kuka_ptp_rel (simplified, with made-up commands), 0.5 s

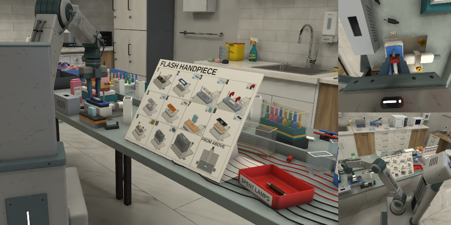R joints 25 28 -2 85 1 67 -48, 550 -244 85, 0 0 -100, 35 -94 0, 25. Torso joints 401. Base. Camera -893 -51 384, 91 -34 -25, -34 -94 2

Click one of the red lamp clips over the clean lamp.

PTP_REL {A1 -0.01, A2 0.22, A3 0.02, A4 0.22, A5 0.00, A6 -0.44, A7 0.02}
GRIP(13.6)
